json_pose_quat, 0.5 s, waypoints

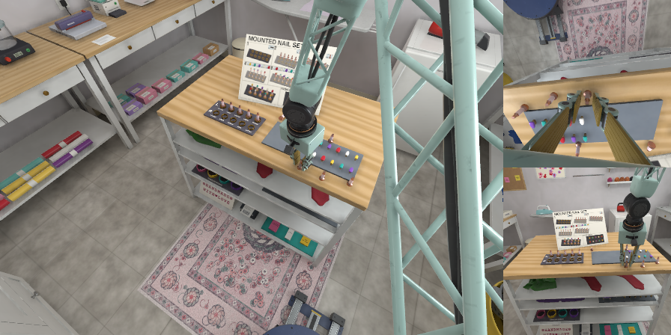R 640 378 42, 24 -6 -97, 26 97 0, 30. Camera 44 248 777, 52 31 -80, 51 -86 0
{"arm": {"position": [0.640, 0.378, 0.042], "rotation": [0.122, 0.128, 0.984, -0.016], "gripper": 0.030}}

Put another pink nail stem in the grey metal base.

{"arm": {"rotation": [0.122, 0.128, 0.984, -0.015], "gripper": 0.000}}
